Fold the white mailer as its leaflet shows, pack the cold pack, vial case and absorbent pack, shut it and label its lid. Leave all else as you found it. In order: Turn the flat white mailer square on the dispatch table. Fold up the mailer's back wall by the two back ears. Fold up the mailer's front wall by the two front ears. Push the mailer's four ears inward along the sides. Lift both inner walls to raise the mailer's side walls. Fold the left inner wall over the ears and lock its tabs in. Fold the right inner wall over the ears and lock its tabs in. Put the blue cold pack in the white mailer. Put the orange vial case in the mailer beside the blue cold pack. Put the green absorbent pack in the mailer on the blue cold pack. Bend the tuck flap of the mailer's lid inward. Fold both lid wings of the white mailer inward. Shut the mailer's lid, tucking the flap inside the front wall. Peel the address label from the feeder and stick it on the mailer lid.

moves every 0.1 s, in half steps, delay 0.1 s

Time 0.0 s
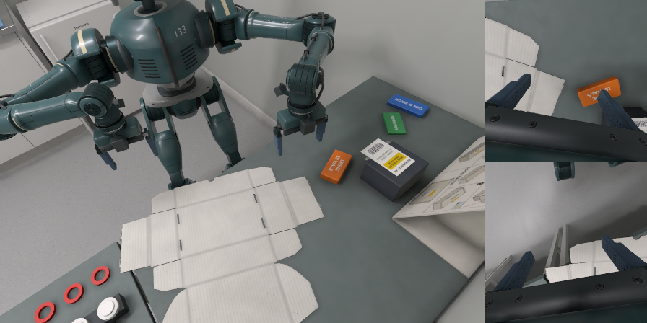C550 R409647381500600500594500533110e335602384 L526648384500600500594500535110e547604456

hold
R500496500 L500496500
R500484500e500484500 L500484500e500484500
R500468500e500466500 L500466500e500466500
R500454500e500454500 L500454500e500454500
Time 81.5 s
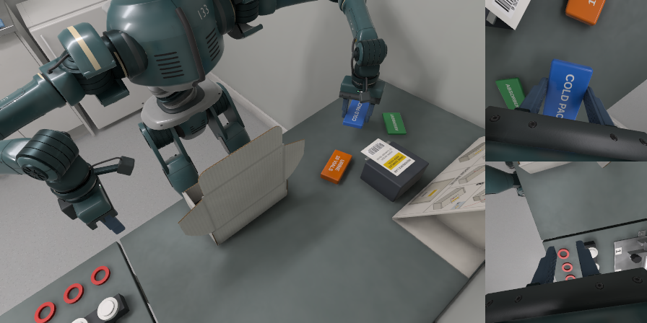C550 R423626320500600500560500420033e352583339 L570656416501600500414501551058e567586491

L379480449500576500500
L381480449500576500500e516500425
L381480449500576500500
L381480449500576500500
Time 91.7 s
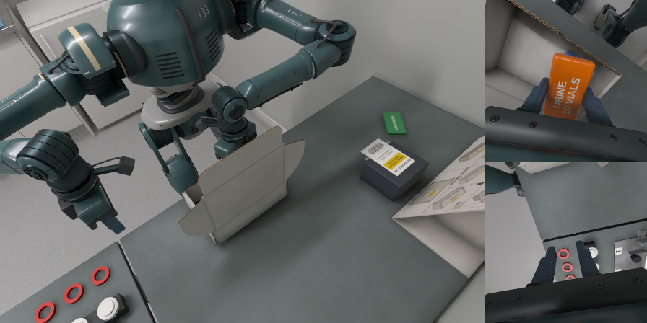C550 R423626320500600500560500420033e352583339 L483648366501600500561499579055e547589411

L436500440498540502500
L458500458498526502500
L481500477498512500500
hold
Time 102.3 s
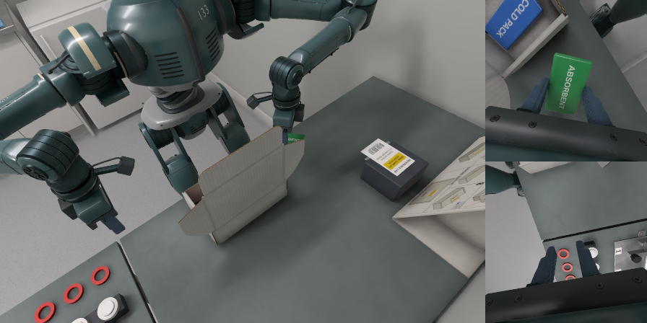C550 R423626320500600500560500420033e352583339 L514648390501600500533500594055e569587446

L403500413500566500500
L411502415500560500500
L428504430498548502500
L449504451498536502500
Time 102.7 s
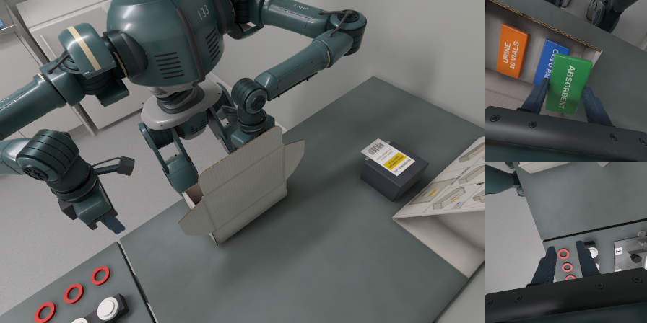C550 R423626320500600500560500420033e352583339 L494648372501600501572499569055e555588420

L477502475498518500500
L494500492
L502500498500500500500
hold
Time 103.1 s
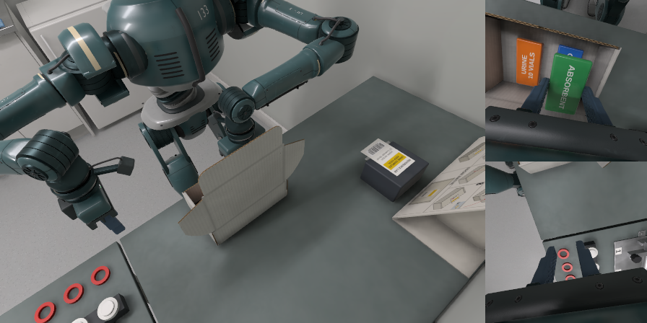C550 R423626320500600500560500420033e352583339 L489648367500600500580500560055e549588413

hold
L504526496
L506552494
L504568496
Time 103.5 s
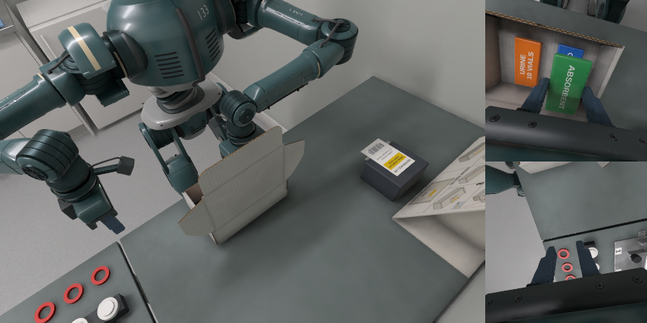C550 R423626320500600500560500420033e352583339 L490652367500600500580500560055e549589413

L502568498
L500558498
L500544498
L500532500500502500500
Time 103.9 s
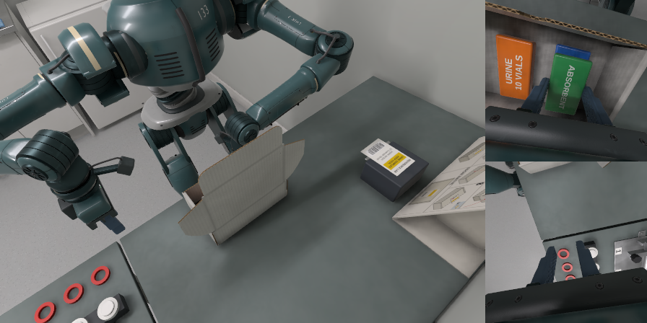C550 R423626320500600500560500420033e352583339 L490665366500600500580500560055e548596413

L500522500
hold
L500504502500500500516
hold
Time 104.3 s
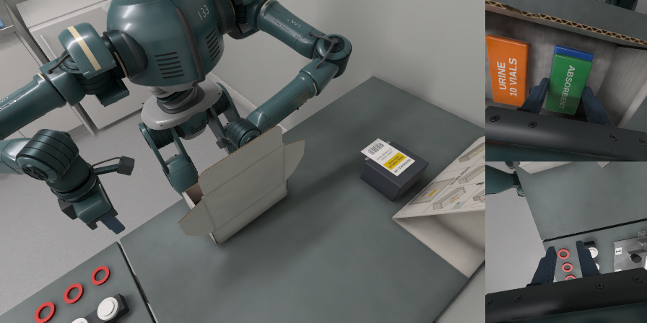C550 R423626320500600500560500420033e352583339 L490669366500600500580500559055e547599413

hold
hold
hold
hold
L500466500500498500500
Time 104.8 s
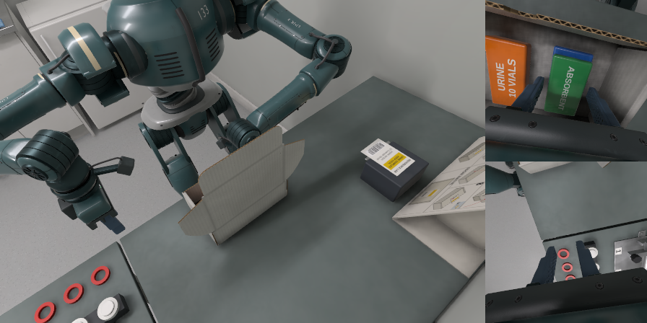C550 R423626320500600500560500420033e352583339 L490670366500600500580500559071e547599413

L498430502500496500465
L496398504498492500500
L496380508498486502500
L501370512496474504500
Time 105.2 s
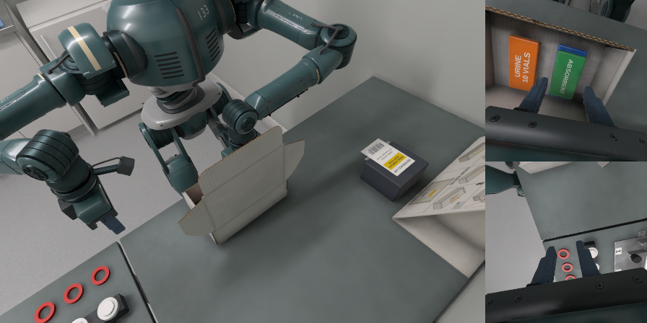C550 R423626320500600500560500420033e352583339 L490653367500600499578501563054e549592413

L501368514496462504500
L501368516494454504500
L501368516494454504500
L503370516494454504500
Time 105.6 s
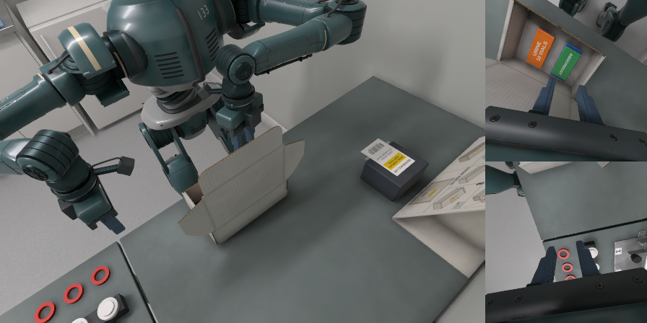C550 R423626320500600500560500420033e352583339 L490624370498600494557506582036e552578416

L505370514494452504500
L510370505494450504500e497422520
L522376493492448504500
L548404461492444502500e493436522
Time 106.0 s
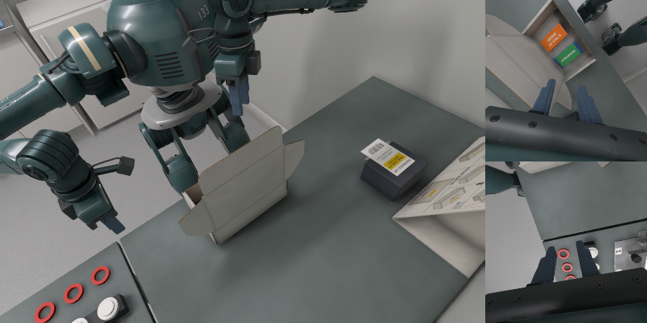C550 R423626320500600500560500420033e352583339 L492596372498599489523512597036e553563419

L574436430492442500500e489442521
L589468409492446498500e488464507
L593488402492452498500
L594500398492454496500
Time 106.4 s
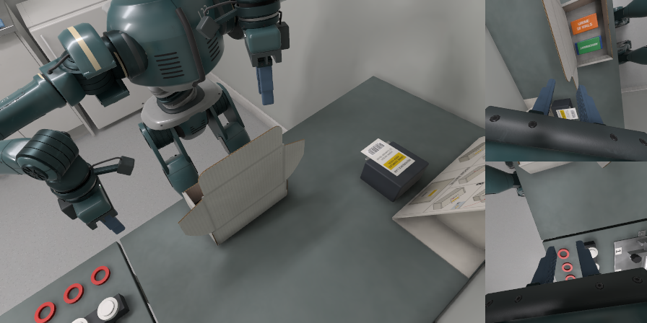C550 R423625320500600500560500420033e352583339 L507584356504598483483517597036e550551423

L594504398492454496500
L592504401492456496500
L587504409492458496500
L568504428494468496500
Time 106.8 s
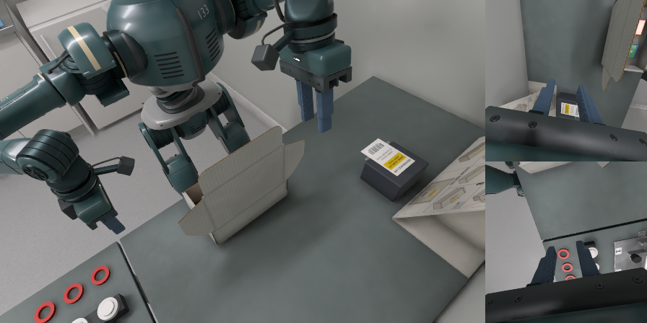C550 R423626320500600500560500420033e352583339 L527583335511597481452522585036e545552416

L545506451496480496500
L525504475498490496500
hold
hold
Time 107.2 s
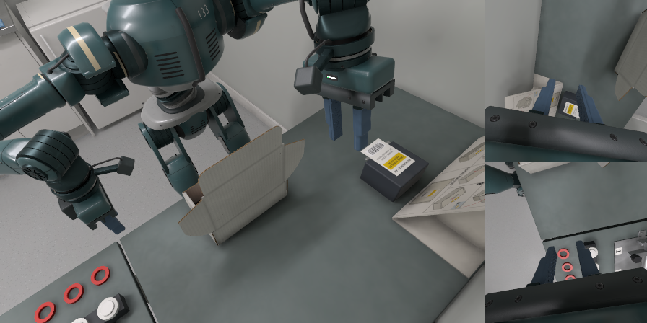C550 R423626320500600500560500420033e352583339 L535584327515597480441525577036e537552409

L500502498
hold
B499499500
B492497500
B479494499
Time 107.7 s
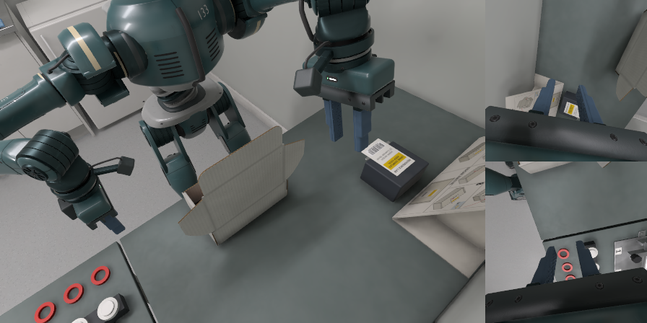C550 R423626320500600500560500420033e351583339 L535584326516597480441525577036e537552409

B465490498
B453487497
B446485497
B444484497
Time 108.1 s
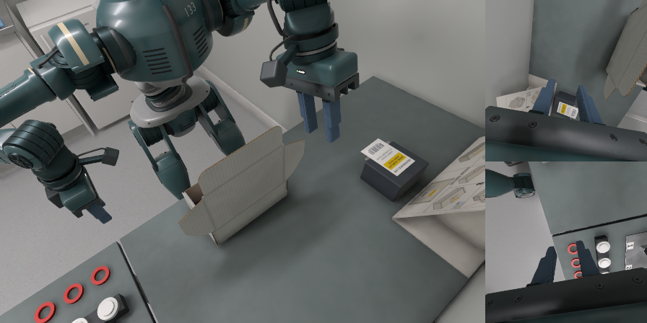C550 R411626328500600500559500419033e340583347 L523584334516597480442525577036e526552417

B447484497
B454486497
B464489497
B477493498
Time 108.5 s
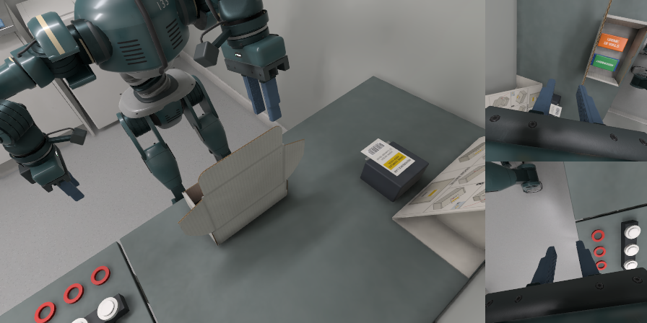C550 R391626343500600500558500419033e320583363 L503584348516597480443526578036e506552430

hold
L504504498500500502500
hold
hold
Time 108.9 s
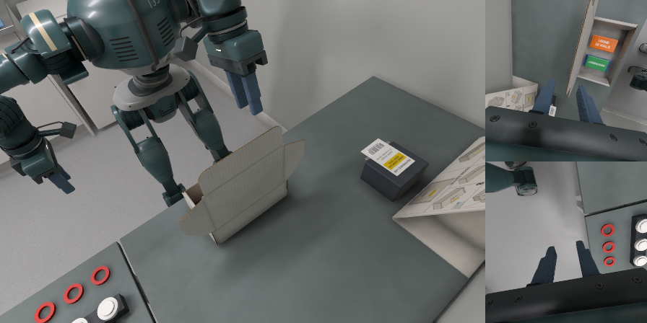C550 R386626346500600500558500419033e314583367 L498584351515597480443526578036e501552433

hold
hold
hold
R500502500 L500502500
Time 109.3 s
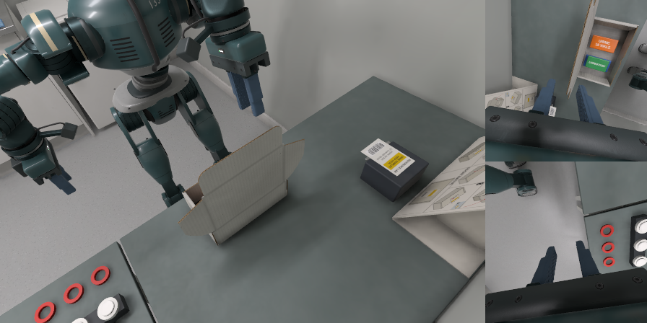C550 R386626346500600500558500419033e315583366 L498584351515597480443525578036e502553433

R500512500e500512500 L500512500e500512500
R500528500e500528500 L500528500e500528500
R500542500e500540500 L500542500e502540500
R500546500e498540500 L500546500e502542502
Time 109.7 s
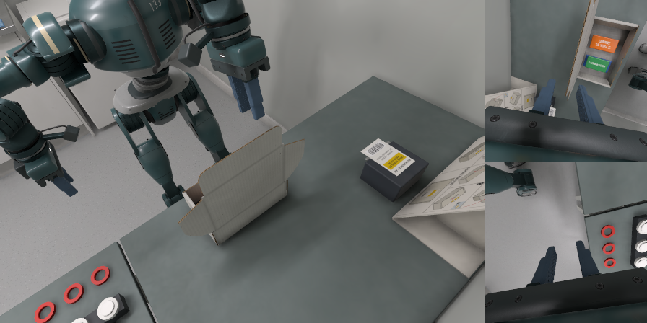C550 R386629346500600500558500419033e314586366 L498587351515597480443525578036e502555433

R500542500e500542500 L500542500e500542500
R500530500e502540500 L500530500e496536498
R500514500 L500514500e496520498
hold
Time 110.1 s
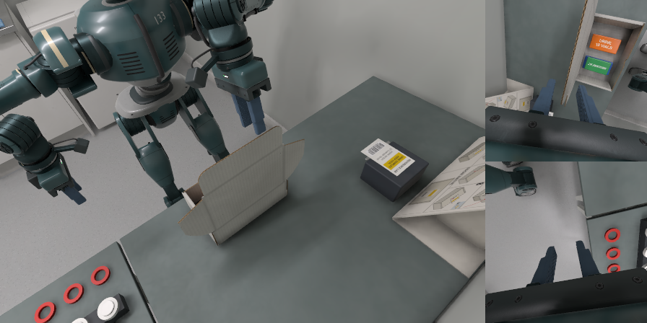C550 R386637346500600500558500419033e314595366 L498596351515597480443525578036e502564433

R500500500
hold
hold
R526504500502500496517 L506524496500500500486
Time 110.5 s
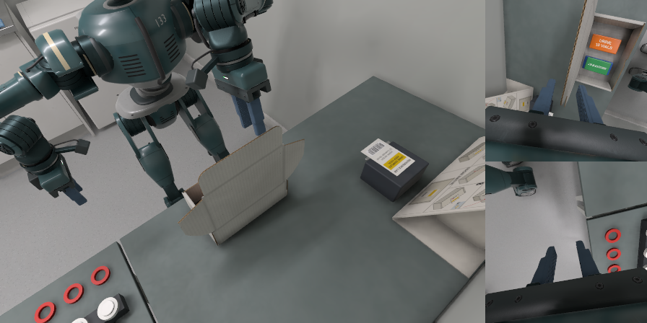C550 R386638346500600500558500419033e315596366 L498596351515597480443525578036e502565433

R554508501506500494500 L512546491500498500500
R582514501507498490500 L513554489
R598516502509498487500 L510546491
R604516502511500485500e572522458 L504526496
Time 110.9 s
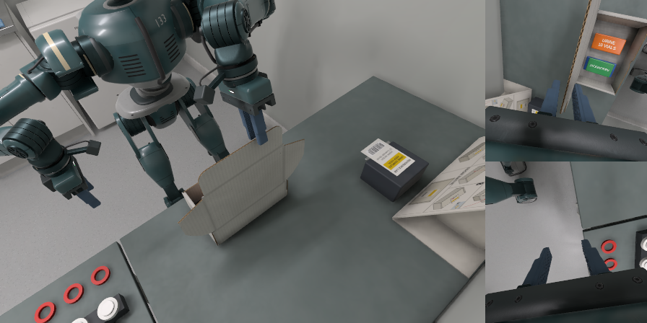C550 R396639346505600504559500419050e322599361 L500604349515597480442525577022e503569433

R606516502511500485500e572522464 L502510498
R606516502509500485500e576520468
R606516502509498485500
R604514502509498483500
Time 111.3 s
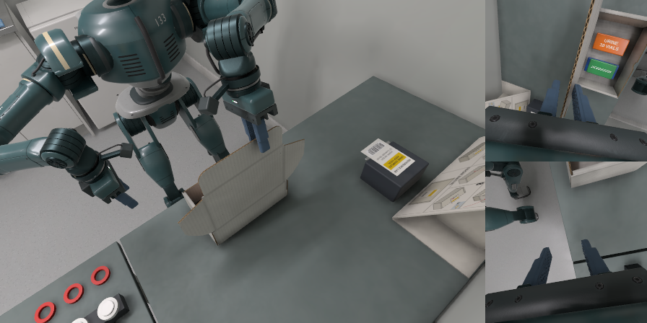C550 R419643347515598512559501419050e338603352 L500607349515597480442525577022e504570433

R604516502509500483500
R604516502509500485500
R602520502509500485500
R581530507507500490500
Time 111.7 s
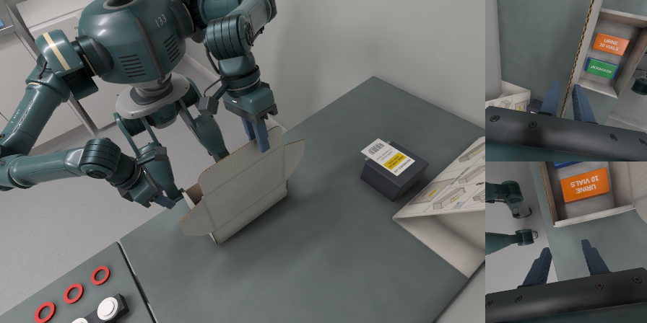C550 R441646347525595519559500420050e355608348 L500607349515597480442525577022e504570433

R555542511504500494500 L498500502500500500478
R527542508 L493502510502500502500
R508536504 L487504517
R500520500 L491502513502500502500
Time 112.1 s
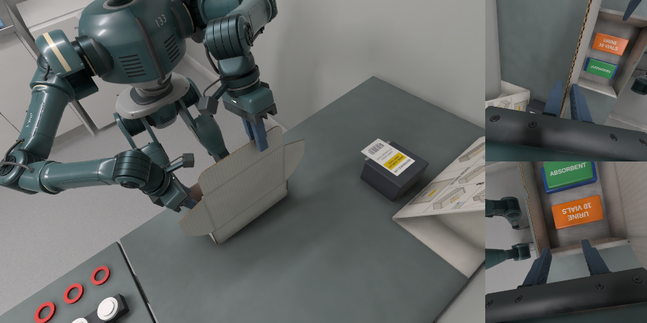C550 R454654349530593522560500420050e365613349 L499607350515597480442525578011e504570433

L496502504500500500500
L500502500487500491500
L498506502475500481500
L496510506464500472500
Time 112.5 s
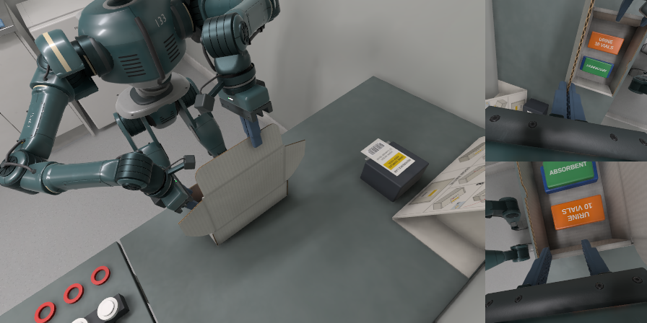C550 R455655349530593522559500420050e365614349 L498608352516596478442527577002e507570435

L494512506456500466500
L494514506454500465500
L494516506454500465500
L496520504456500464500
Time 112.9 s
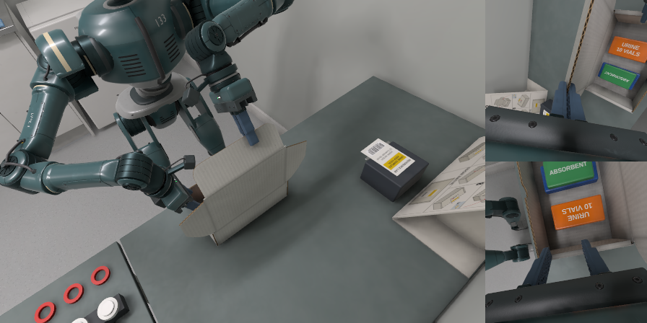C550 R455655349530593522559500420050e365614349 L496610354536580452452560564002e516569445

L498520502458498466500
L498518500464498472500
L500514498477498481500
L502502496502498500500
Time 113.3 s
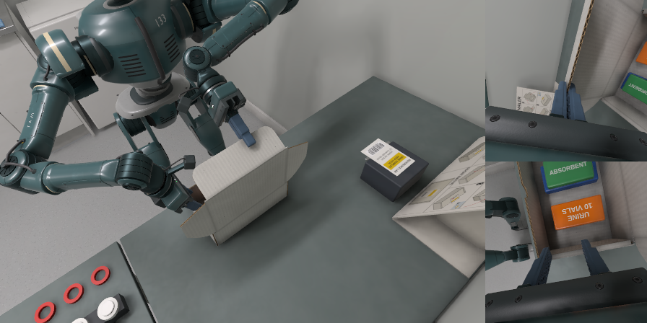C550 R455655349531593522559500420050e365614349 L495613355551550431470586540002e519572447

L506492494527498518500
L508486492546498533500
L508482492552498539500
L508486492548500535500
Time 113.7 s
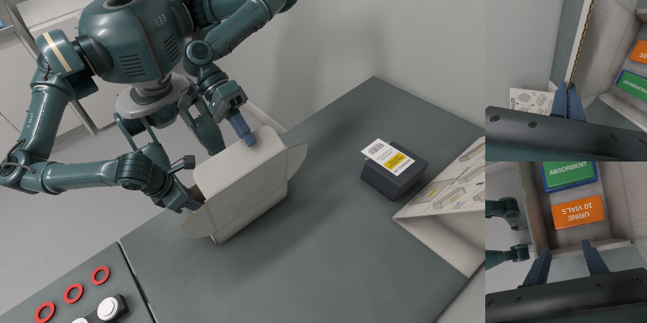C550 R455655349531593522559500420050e365614349 L496611354545566440460575553002e518570447

L506490492536500526520
L504494496519500515500
L502498498
hold
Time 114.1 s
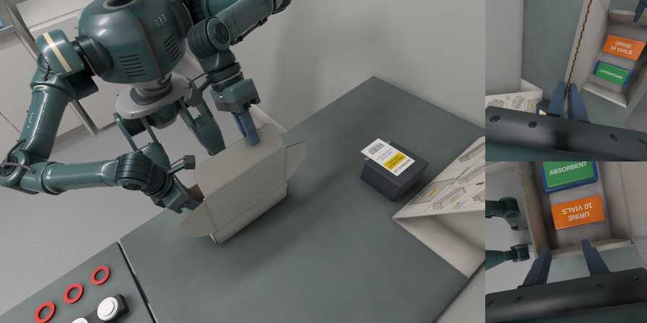C550 R455655349530593522560500420050e365614349 L497609353528588462447548571012e513569442

hold
hold
L500498498
L496486504502500500500
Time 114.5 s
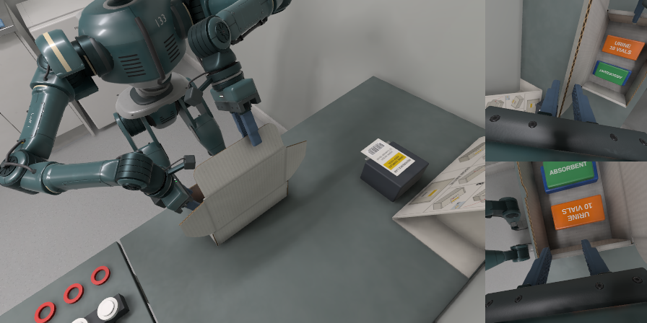C550 R455655349530593522560500420050e365614349 L497609353528588461447548570022e513569442

R498508500 L493470512504500504511
R498484498498500502500 L493460522506500508500
R496454496496500504483 L500460536509500512500
R485416485494500506500 L522472561511502515500
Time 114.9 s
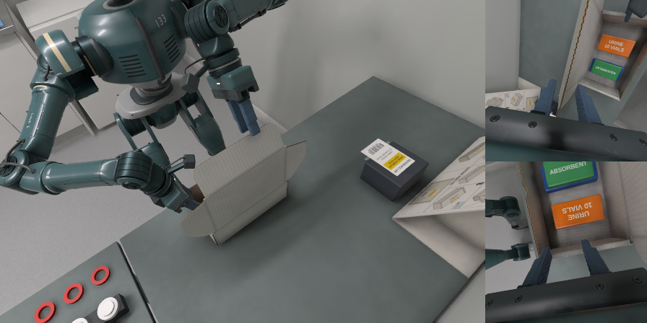C550 R454653349529593522559500420050e365613349 L496602357525590465446543572033e513566443

R472400474494500508500 L547488583513502519500
R461398456494500508500 L567506586513502523500
R459404444494498508500 L576518576515502525500
R470408432494498508500 L583536547517502525500
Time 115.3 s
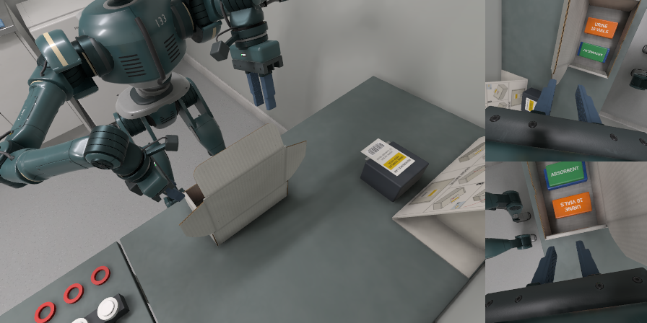C550 R448632341524595518559500420033e365603347 L506600373510596473442528576033e522567455

R492418424495500510500e538434498 L585552515517502525500e513520511
R525442418495500510500e568430504 L579564487515502523500e501534478
R552466421494500508500e595440513 L566564470513502521500e487540451
R559494447494500506500 L538558462513502517500
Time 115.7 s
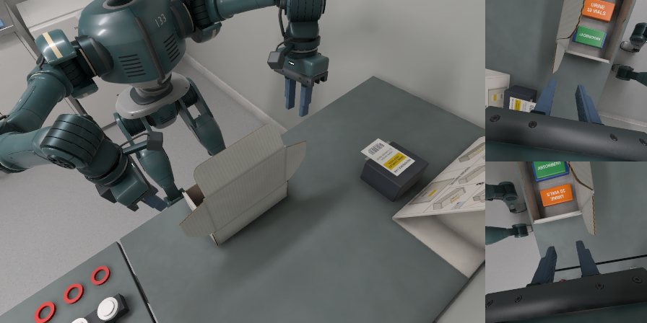C550 R449617325517597514560501420033e373590346 L523611375492598484440508579033e526574458

R555514473496500504500 L510538459509502510500
R533516490496500502500 L494518472504502504500
hold
hold
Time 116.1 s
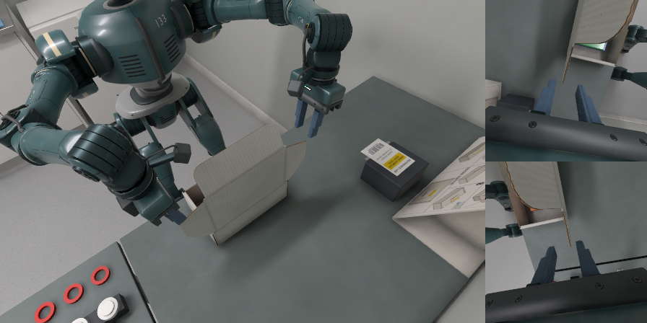C550 R458618319514598512560501420033e388585349 L526618369484598490441499580033e521578447

L500500500
hold
hold
R502500500
L502500500
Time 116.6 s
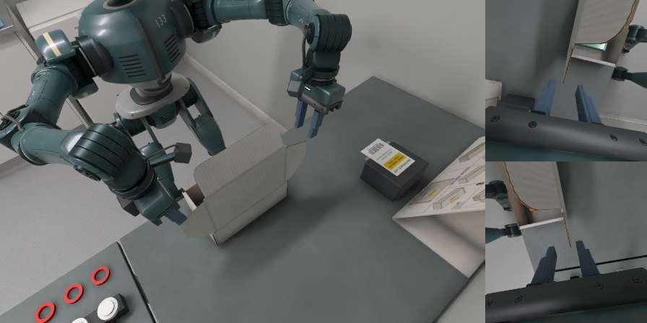C550 R458618319514598511560501420033e388585349 L526618369485598490440499580033e521579447

hold
hold
hold
R502518494504500498497 L498518496498500504497
R501534490506500496500 L498534494496502506500
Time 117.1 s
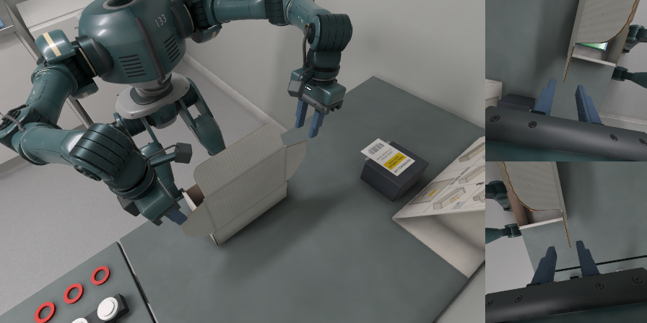C550 R458618319514598511560501420033e389585349 L526618369485598490440499580033e521579447

R504542494 L498540494
R504538500502500498490 L494536494498500502490
R504536504 L492534494
R504534504500502500500 L494532496
